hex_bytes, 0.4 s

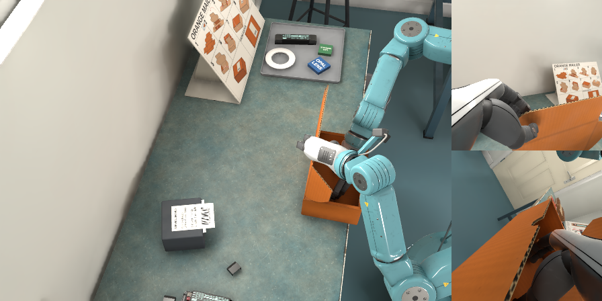R 253 1298 826, -35 94 5, -24 -4 -97, 78, tips 11 -1 124, 20 92 125, 4 92 125. L 176 1024 768, 9 70 70, 96 11 -24, 8, tips 16 -39 122, 21 -60 124, 4 -63 124. Base. Camera 2114, -4 80 59, 100 5 0

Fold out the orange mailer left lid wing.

80080080080080080058F7FF7ED80080080F8088008008007E2832817BC9804BBEFFF8197177A27FA89E7CC8008507E0800800800
